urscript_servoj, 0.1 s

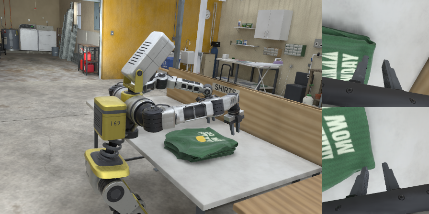R joints 99 7 -105 44 -83 73 -56, 651 -89 930, 29 1 -96, 96 5 29, 30. L joints 103 14 -112 53 -79 70 131, 642 125 930, 29 1 -96, 96 5 29, 31. Torso joints 346. Base. Camera -463 -1200 1465, 47 84 -27, 88 -46 8
servoj([1.7263, 0.1295, -1.8342, 0.7712, -1.4517, 1.2698, -0.9824]) # right
rq_move(186) # right
servoj([1.7981, 0.2385, -1.9616, 0.9259, -1.3790, 1.2147, 2.2871]) # left
rq_move(184) # left
set_torso([0.346])
set_base([0.000, 0.000, 0.0000])

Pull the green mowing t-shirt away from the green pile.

servoj([1.7648, 0.1674, -1.8309, 0.8545, -1.4510, 1.2871, -0.9388]) # right
servoj([1.8534, 0.2625, -1.9912, 0.9963, -1.3493, 1.2168, 2.3170]) # left
set_base([0.000, 0.000, -0.0001])
